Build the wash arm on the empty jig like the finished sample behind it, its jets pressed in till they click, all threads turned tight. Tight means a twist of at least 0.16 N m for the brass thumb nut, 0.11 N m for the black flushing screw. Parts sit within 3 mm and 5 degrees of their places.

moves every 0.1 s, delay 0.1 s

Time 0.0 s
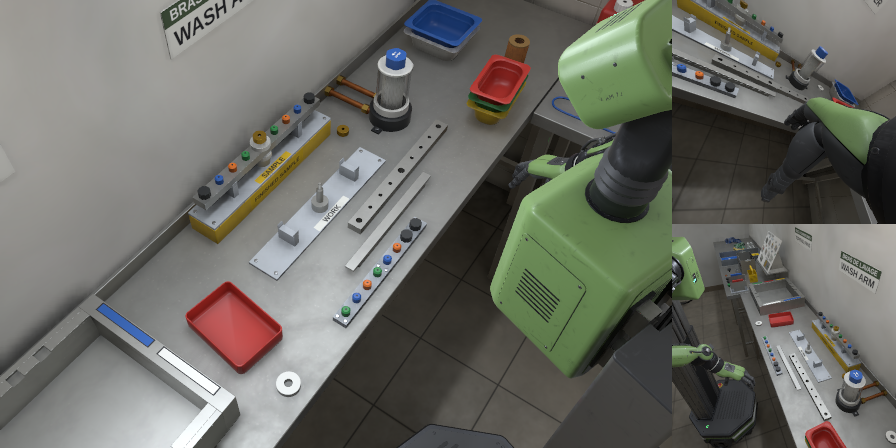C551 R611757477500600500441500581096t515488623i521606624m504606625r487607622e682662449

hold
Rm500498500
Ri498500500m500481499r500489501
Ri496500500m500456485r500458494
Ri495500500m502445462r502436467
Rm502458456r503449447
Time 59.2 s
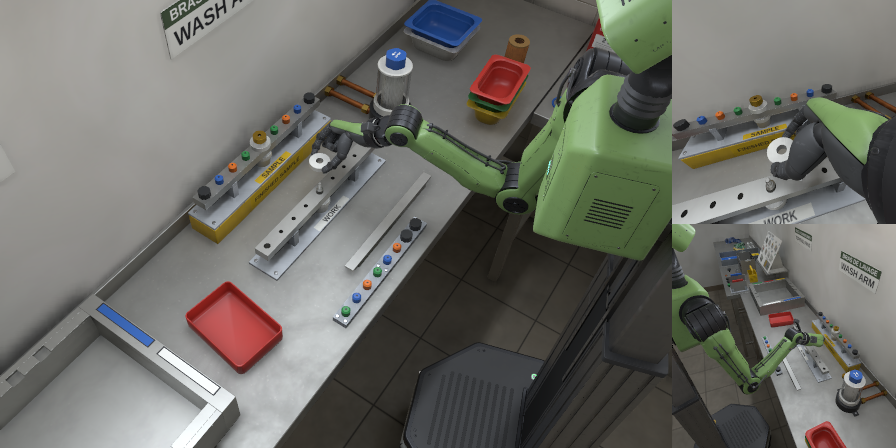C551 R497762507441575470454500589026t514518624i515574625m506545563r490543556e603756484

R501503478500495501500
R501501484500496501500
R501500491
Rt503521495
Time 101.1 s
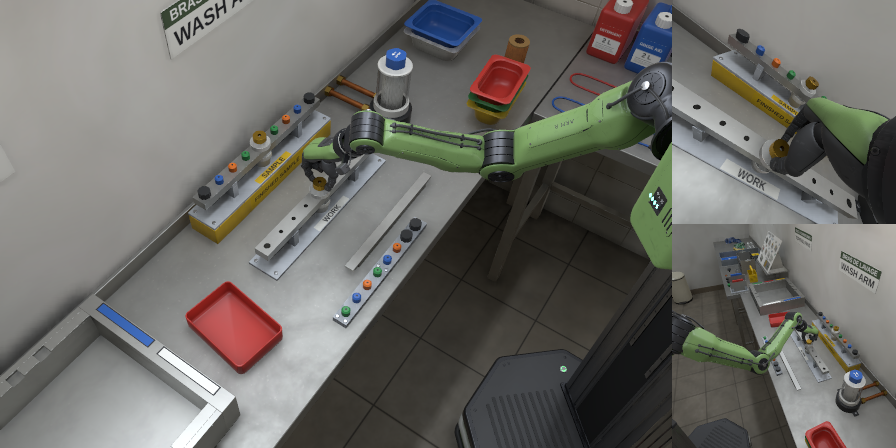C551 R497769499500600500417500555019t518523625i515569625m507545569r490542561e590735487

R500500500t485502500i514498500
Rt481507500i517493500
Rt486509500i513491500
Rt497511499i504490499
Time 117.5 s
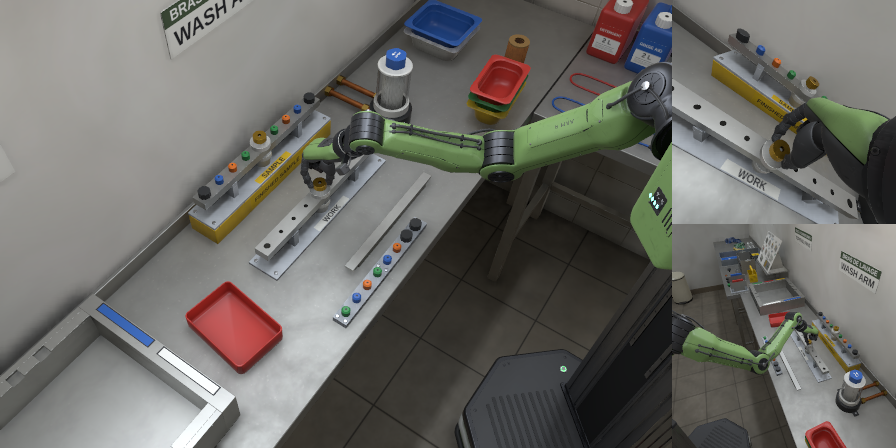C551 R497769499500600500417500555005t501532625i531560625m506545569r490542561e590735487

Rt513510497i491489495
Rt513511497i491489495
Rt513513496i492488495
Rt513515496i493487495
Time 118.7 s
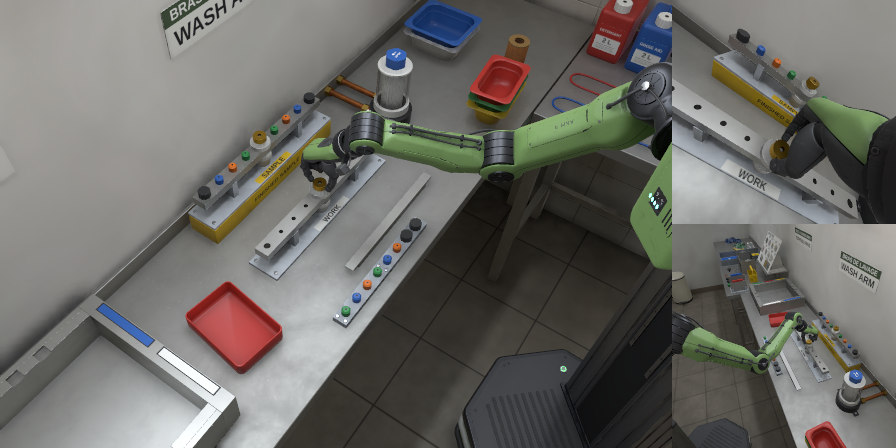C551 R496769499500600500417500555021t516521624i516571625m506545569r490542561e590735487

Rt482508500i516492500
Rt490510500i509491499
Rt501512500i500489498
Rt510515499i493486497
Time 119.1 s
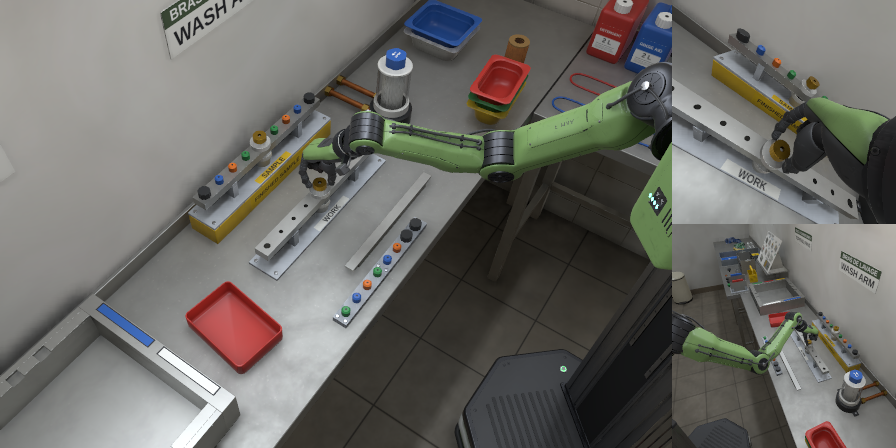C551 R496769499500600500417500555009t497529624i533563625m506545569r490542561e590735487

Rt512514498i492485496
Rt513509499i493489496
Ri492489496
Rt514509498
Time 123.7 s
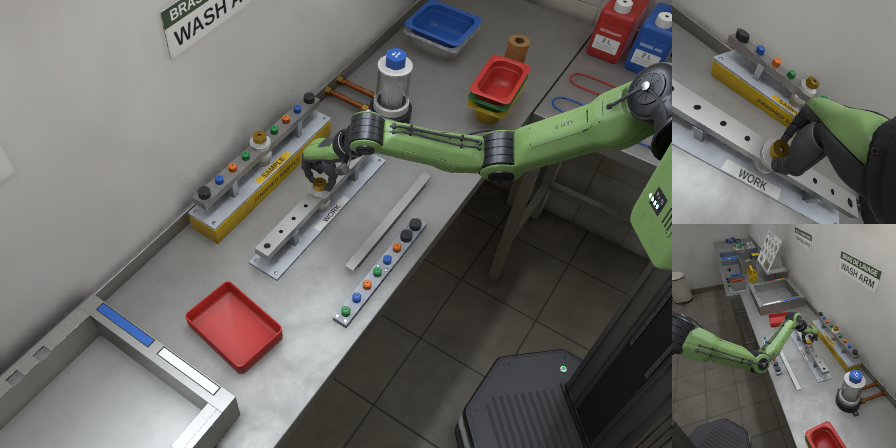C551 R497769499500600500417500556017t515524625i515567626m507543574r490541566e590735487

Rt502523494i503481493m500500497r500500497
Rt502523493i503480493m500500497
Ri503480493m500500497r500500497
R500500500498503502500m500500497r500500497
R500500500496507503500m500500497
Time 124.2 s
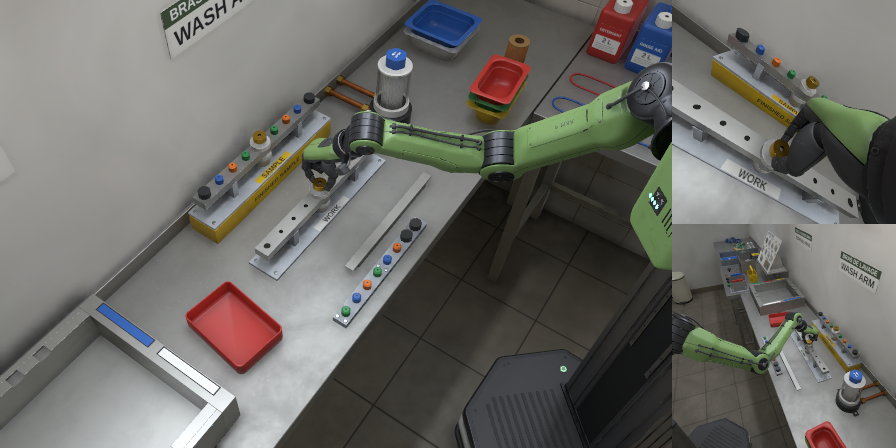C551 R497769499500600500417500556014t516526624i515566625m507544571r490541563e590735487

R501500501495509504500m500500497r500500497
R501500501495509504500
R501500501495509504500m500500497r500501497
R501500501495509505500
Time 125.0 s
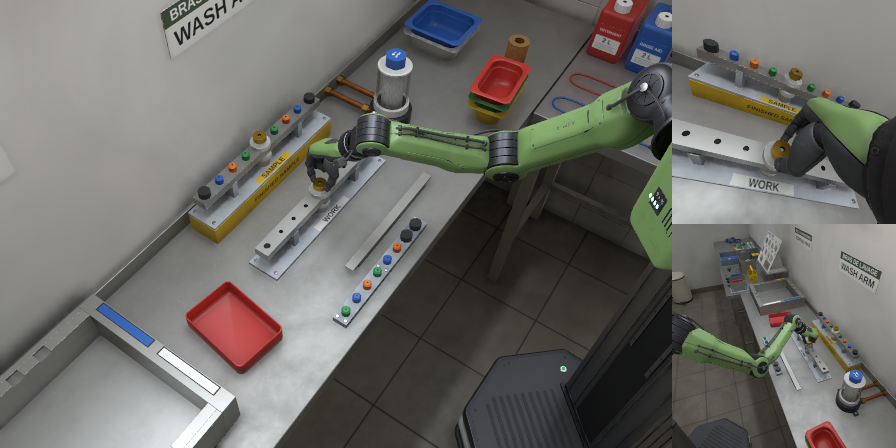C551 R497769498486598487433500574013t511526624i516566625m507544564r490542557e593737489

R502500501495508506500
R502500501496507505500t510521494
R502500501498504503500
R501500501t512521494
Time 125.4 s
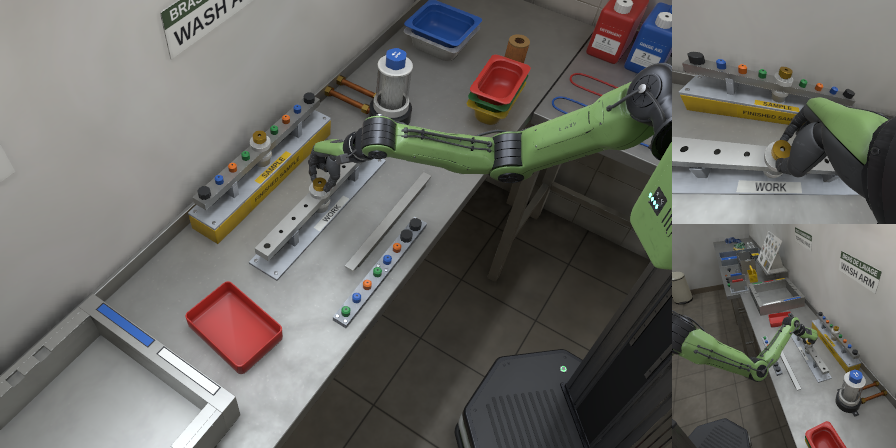C551 R497769498476596483441500581013t509527624i516566625m507545563r490543556e596739490

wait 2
Rt507511498i501489497
Rt499500500i500499500
Rt500498500i500501500
Rt500497500i500502500
Rt501496500i500503500
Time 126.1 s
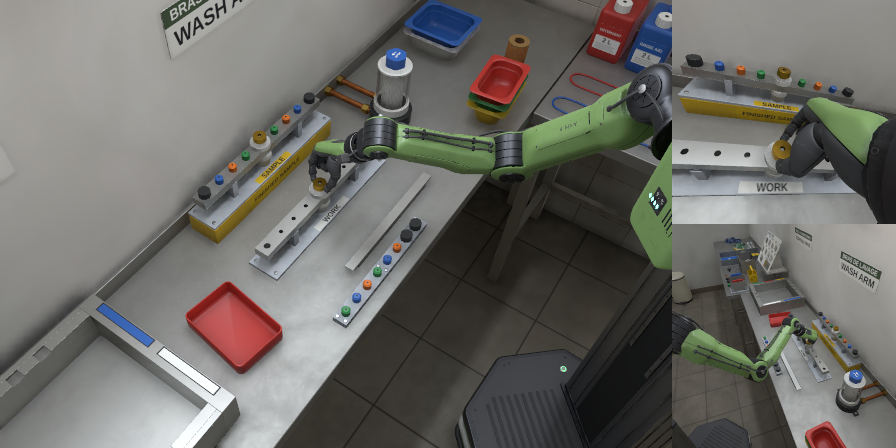C551 R497769498475595482442500581016t509525624i516568626m507545563r490543556e597739490

Ri500503500
Rm500500501r500500501
Rt503499501i499502500m500499505r500499505
Rt504499501m500498507r500497506
Rm500498508r500497507
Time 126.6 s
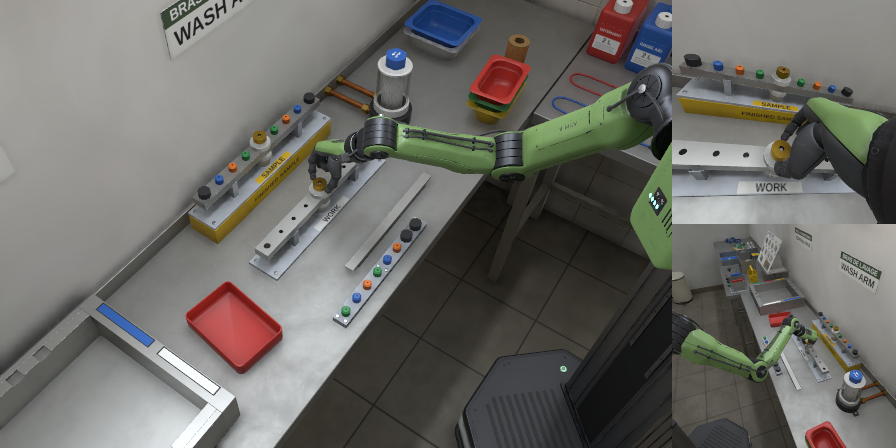C551 R497769499475595482442500581021t510522624i516571626m507544564r490543557e597739490

Rt503500500m499500506r500499505
Rm499501504r500500504
hold
R500499500t500498500i499502500
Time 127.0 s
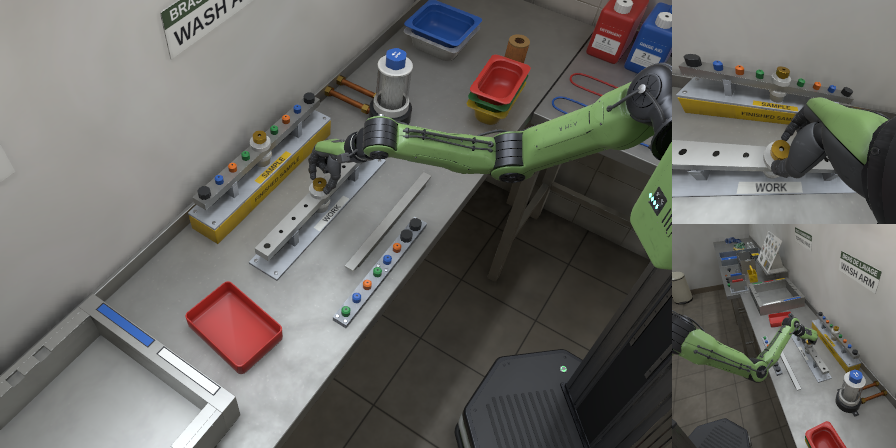C551 R497769499475595482442500581021t514521624i516572626m506543573r490540565e597739490

R500496500t500498500m500500501
R501491498500501500500
R502485496
R505485488501497499500
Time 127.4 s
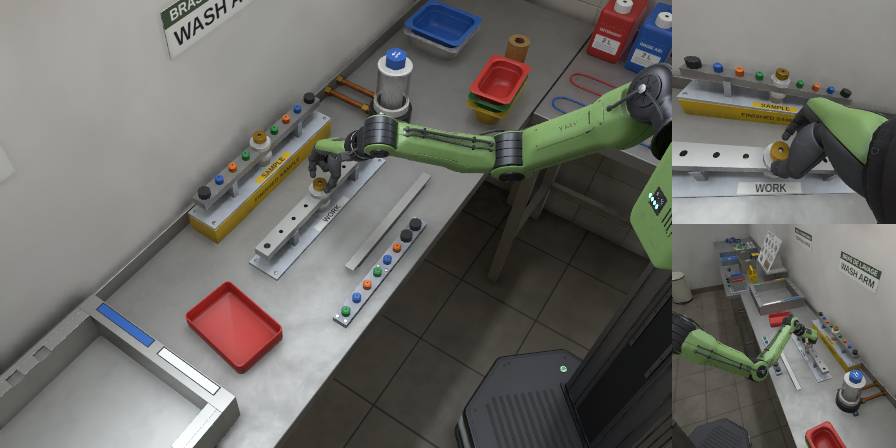C551 R497768499475595483442500582024t515520624i515574626m506543574r490540566e596739490

R510490475503491497500
R515497466504486496500
R516502463504484495500
R516506462504483495500
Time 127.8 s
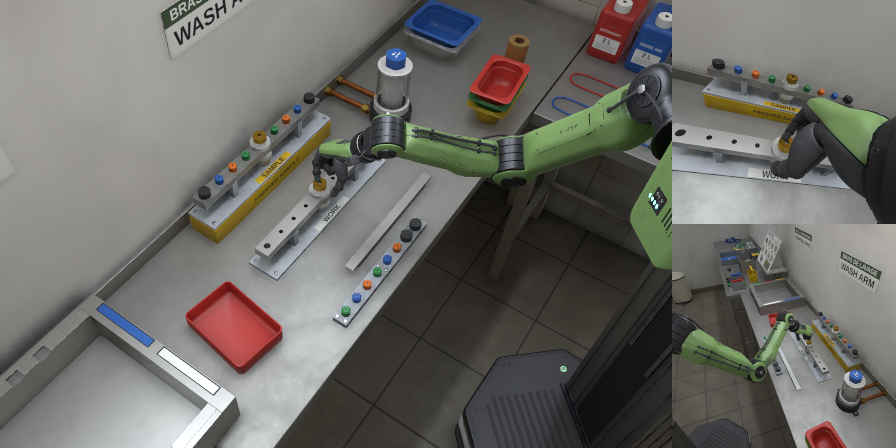C551 R501763490480597483433499574024t515519624i515574626m506543574r490540566e598741488

R515507463504482496500
R514508465504482497500
R514508466504482497500
R514509466504482497500
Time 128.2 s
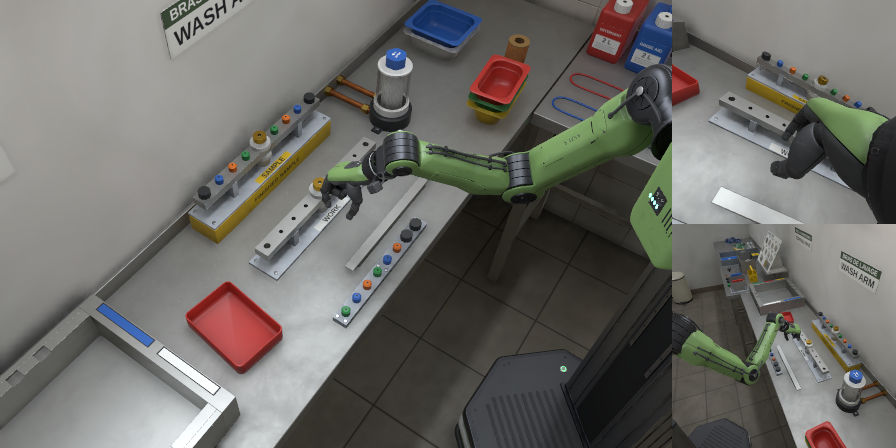C551 R508766475490598486416499555024t515519624i515574626m506543574r490540566e602746480

R513509467504482498500
R513509468504482498500
R513509469504482499500
R513510470504482499500
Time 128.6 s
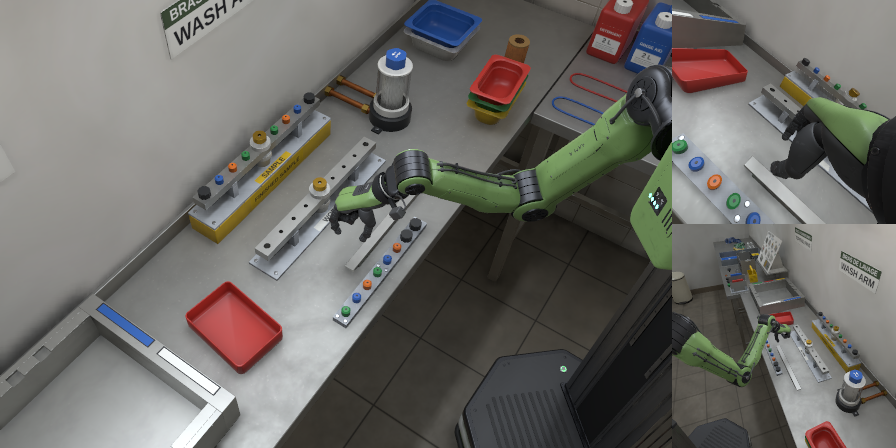C551 R514770461497599490405500530024t515519624i515574626m506543574r490540566e606750472

R513511470504483499500
R512511472504484499500
R511511476503485500500
R509512479503488500500
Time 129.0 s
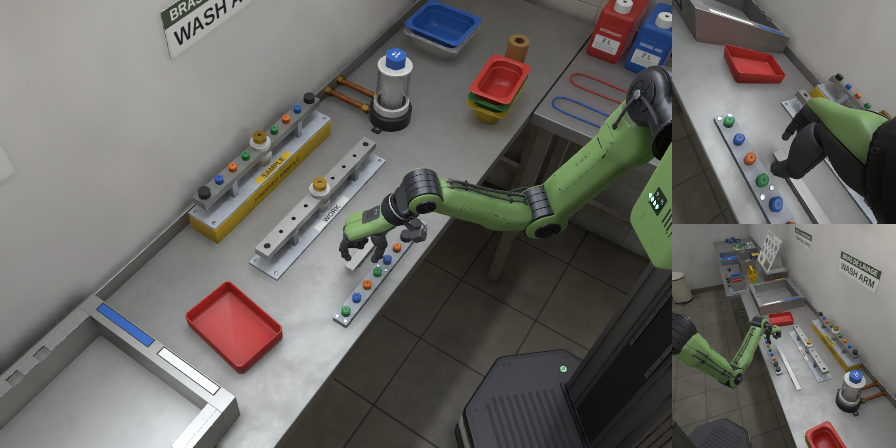C551 R520774449500600496400500505024t515519624i515574626m506543574r490540566e611753464

R507514483502490500500
R505516488501493500500
R502516494
R501514498500499500500
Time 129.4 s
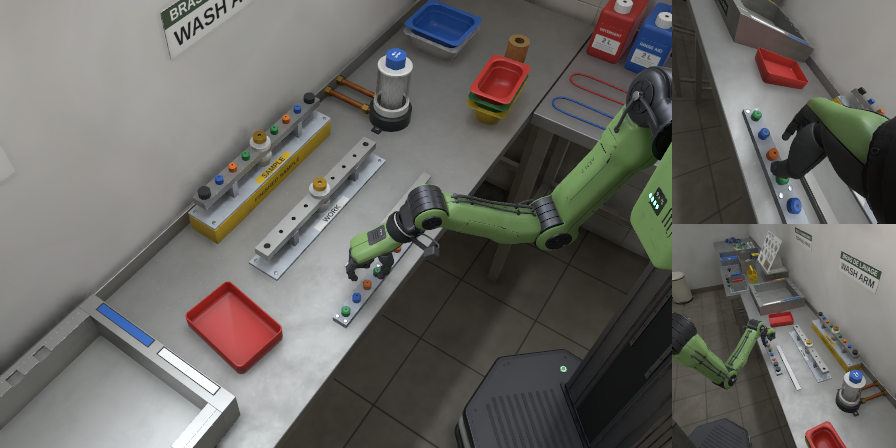C551 R523780442500600500401500489024t515519624i515574626m506543574r490540566e615754458

R500511500
R500507500
R500503500
hold
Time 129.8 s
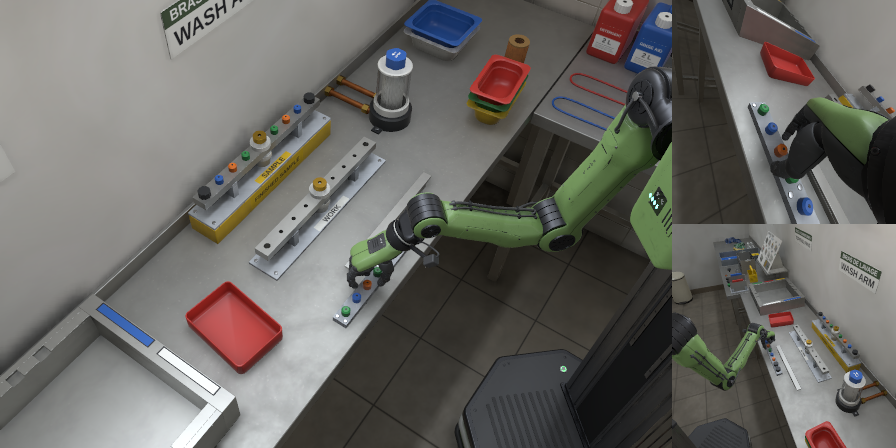C551 R523785442500600500401500488024t515519624i515574626m506543574r490540566e617754458

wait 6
R499499501
R498498502
hold
R500500500500500500500
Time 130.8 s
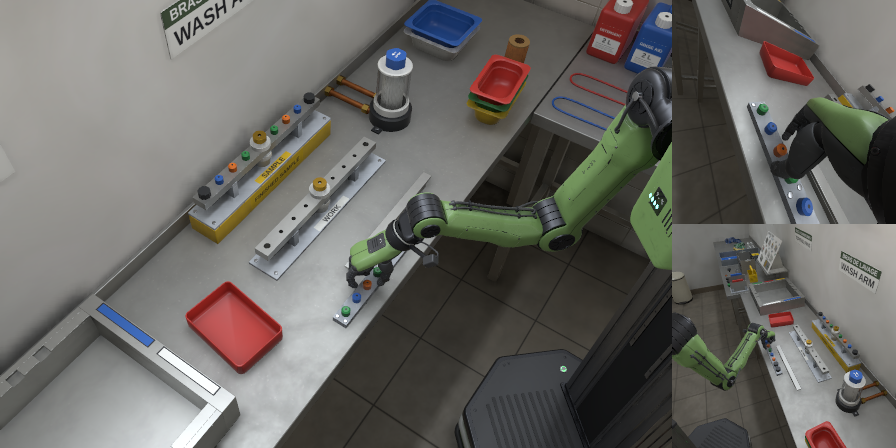C551 R523785442500600500401500489024t515519624i515574626m506543574r490540566e616754458

hold
R500500500
Rt500505500i500495500
Rt500506500i500494500
Ri500493500
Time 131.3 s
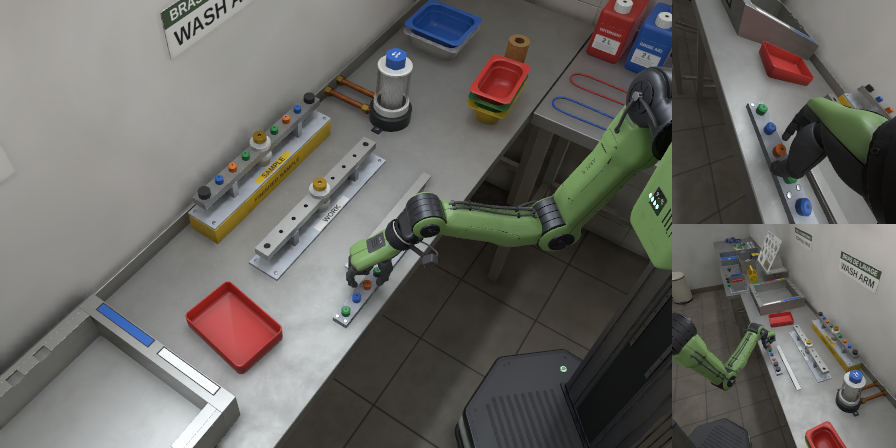C551 R523785442500600501401500489021t515522624i515572626m506543574r490540566e616754459

Rt500505500i500493500
Rt500504500i500493500
Rt500504500i500493500
Rt500504500i500493500
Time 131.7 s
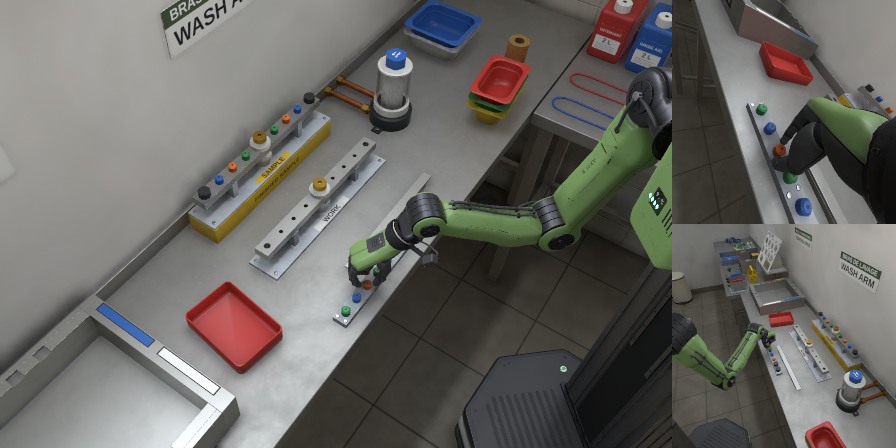C551 R523785442500600501401500489011t515528624i515564626m506543574r490540566e616754459

Rt500504500i501493500
Rt500501500i500496500
Rt501506498i501493497m500500499
Rt501512496i502488495m500500497r500500497
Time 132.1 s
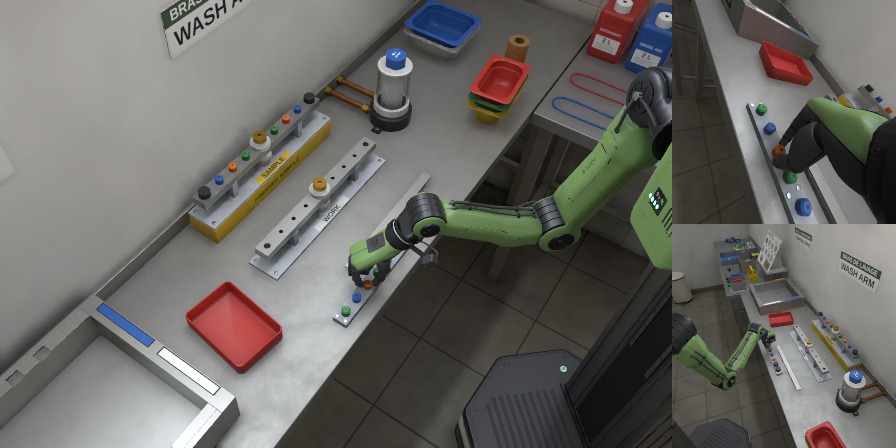C551 R523785442500600501401500489008t515529625i515560627m506543574r490540566e616754459

Rt502516495i503485494
R501498500i502486495m500500497r500500497
R501491500m500500497r500500497
R498482501500501500500i502486495m500500497
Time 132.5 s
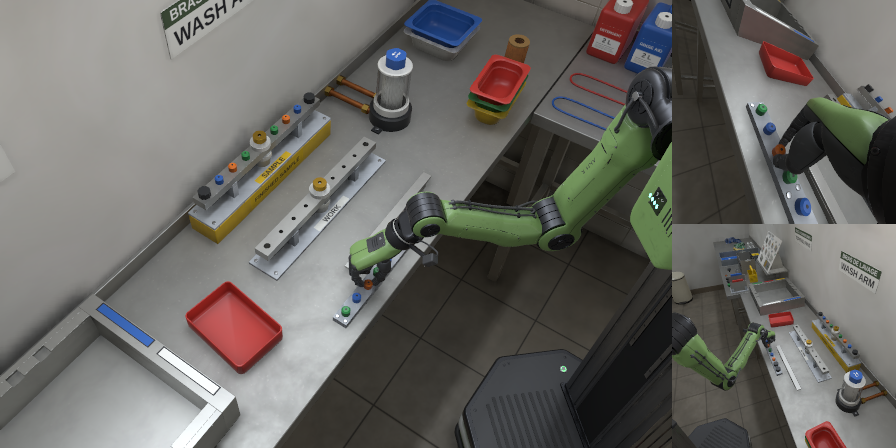C551 R523784442500600501401500489006t515530624i516559626m506544571r490540563e616754459

R490476509500504500500m500500497r500500497
R480474518500508500500
R471476526500511500500m500500497r500501497
R464479531500513500500
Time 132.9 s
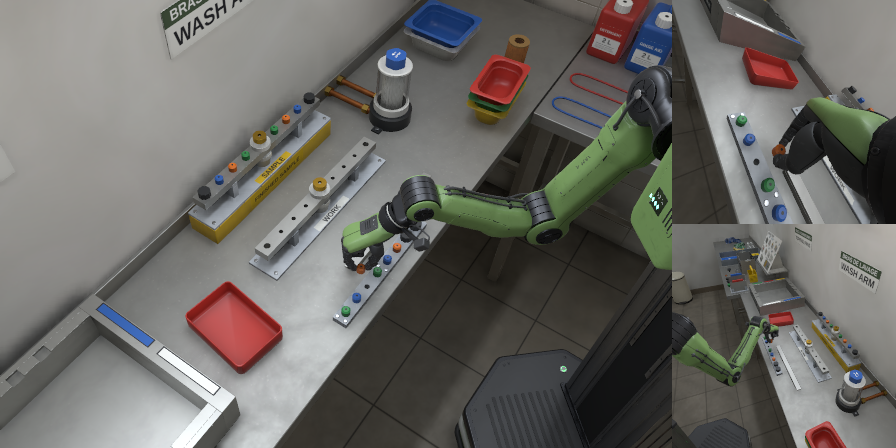C551 R517774447500600500400500497006t515530624i516559625m506544568r490540559e610752461

R462482534500514500500
R461484535500513500500m500500497r500501498
R463486534500511500500
R465488533500510501500
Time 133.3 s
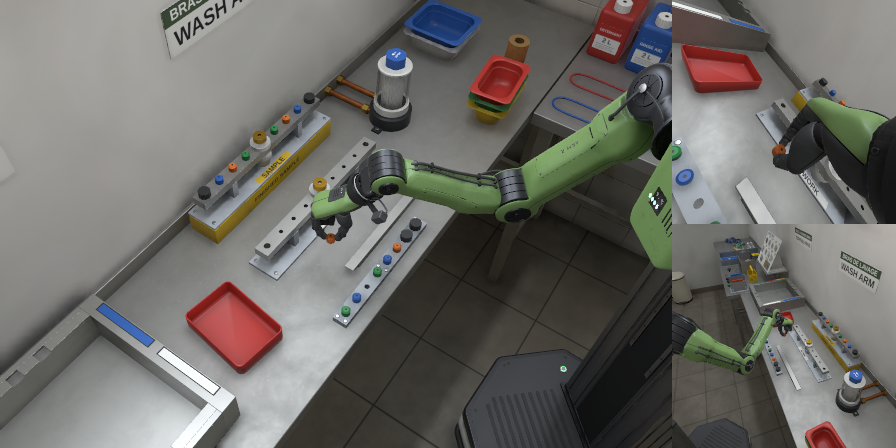C551 R501767462500600500401500516006t515530624i516559626m506544565r490542557e595744468

R468492530500508501500m500501499r500501499
R471494527500507500500
R477499523500505500500
R482503518500503501500
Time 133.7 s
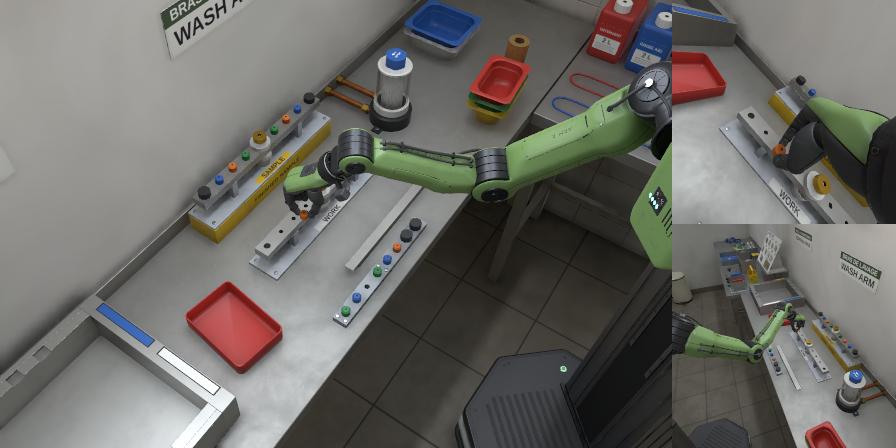C551 R487764474501600500404501528006t515530624i516559626m506545563r490543555e583734472

R489508511
R495509506
R498507503500500500500
hold
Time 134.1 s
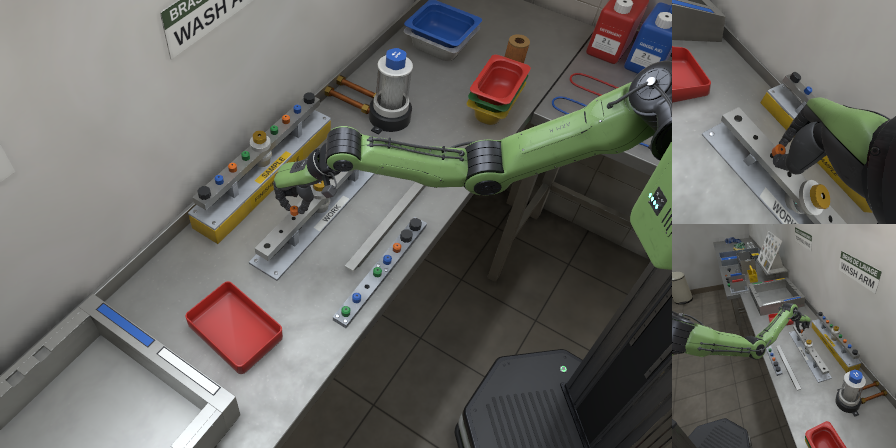C551 R483767478500600500405500530006t515530624i516559626m506545563r490543555e579729473

hold
hold
R501502501
R500504501
R499505501
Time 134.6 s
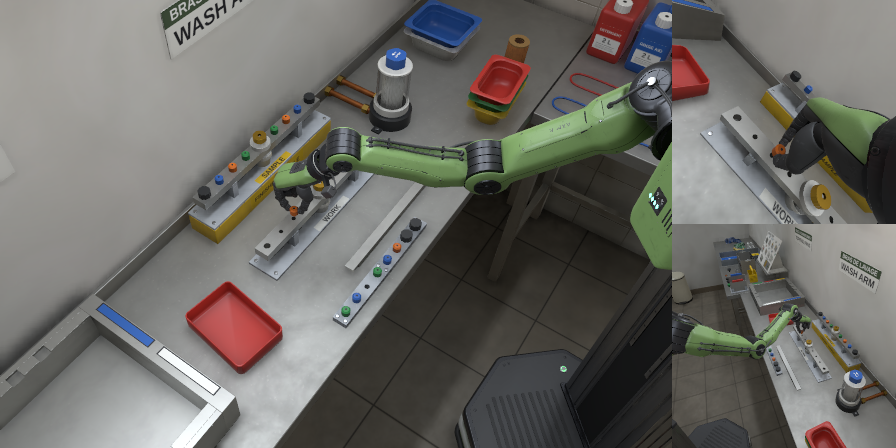C551 R483768478500600500405500530006t515530624i516559626m506545563r490543555e579729474

R499504501
R500504500
R500505500
R500505500
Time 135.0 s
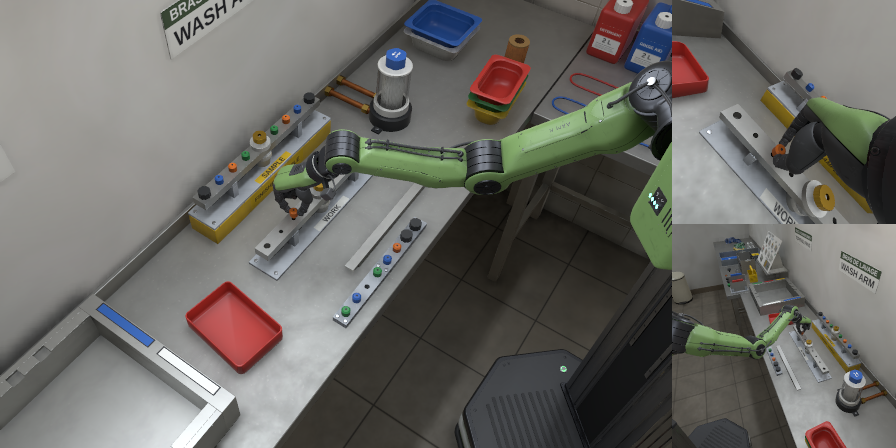C551 R482770479500600500405500530006t515530624i516559626m506545563r490543555e579729474

R500504500
R500503500
R500503500
R500503500
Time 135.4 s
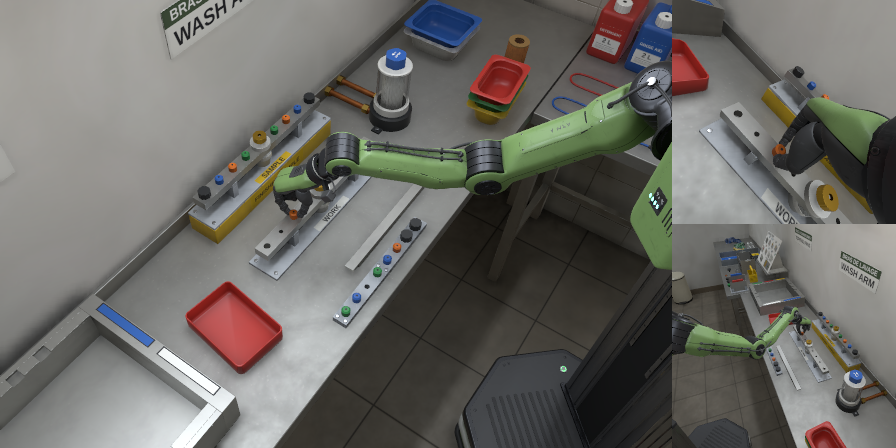C551 R482771479500600500405500530006t515530624i516559625m506545563r490543555e579729473

hold
hold
R501503500t503523492i504477490r500500501
R501504500t505534485i507468483
R501505500i506467482
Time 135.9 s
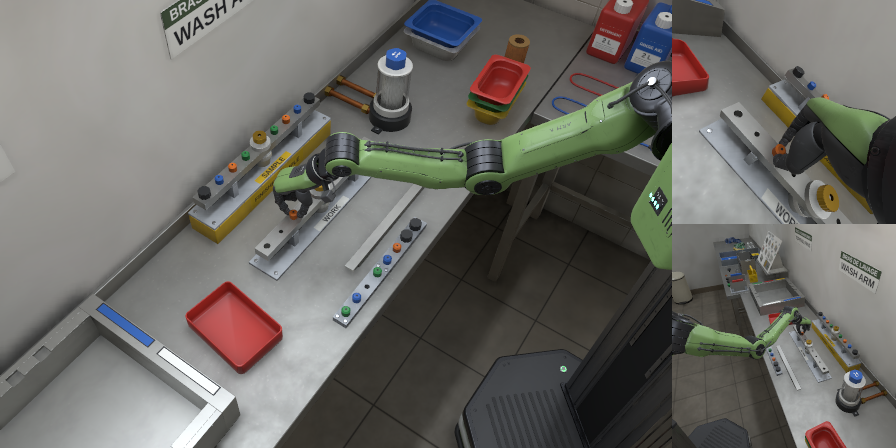C551 R482771479500600500405500530006t515531624i516559626m506545563r490543556e579729473

R501506500i505466481
R501507500t505533485
R501509501r500500499
R501512501
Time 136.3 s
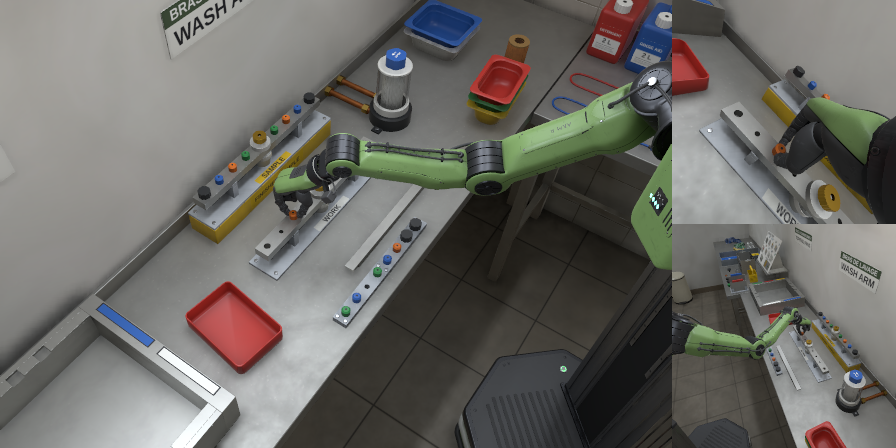C551 R482772479499600500405499530005t515532624i516559625m506545563r490543556e579730473

R502513501
R502515501
R502517501
R502516501500499499500
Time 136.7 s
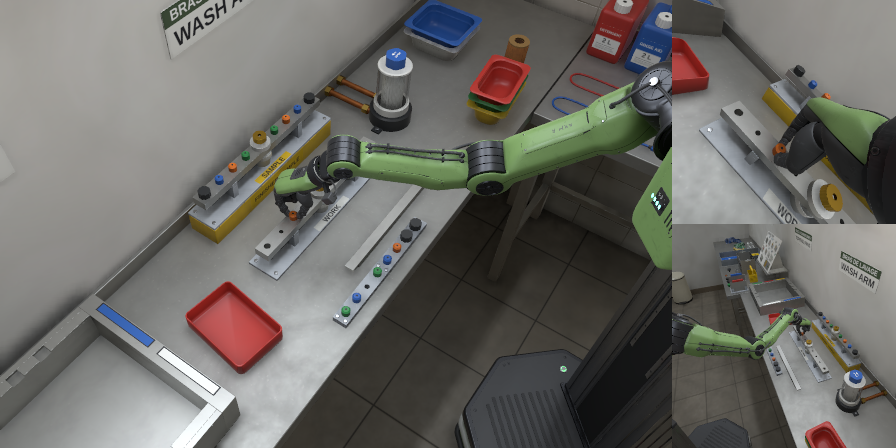C551 R482773479499600500405499530005t515532623i516559625m506545563r490543555e579730473

R503518501
hold
R502517501
R502512501
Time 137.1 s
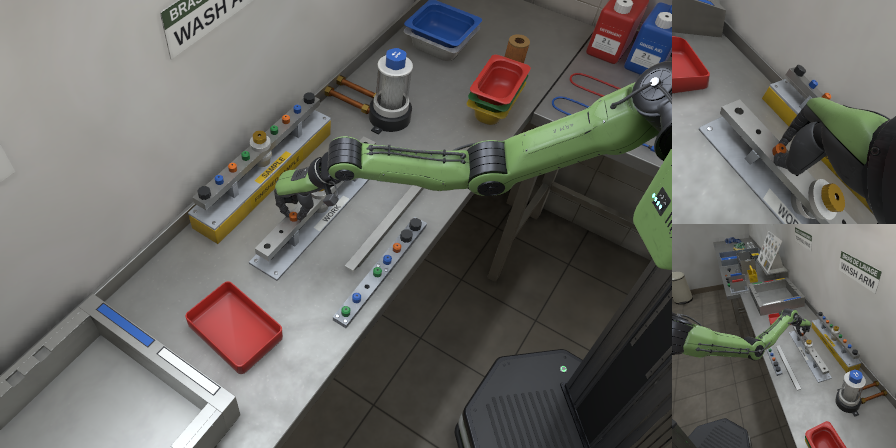C551 R482774479497600500404497529005t515532623i516558625m506545563r490543555e580730473

R501507500
R500502500
R500498500
R500497500500500499500
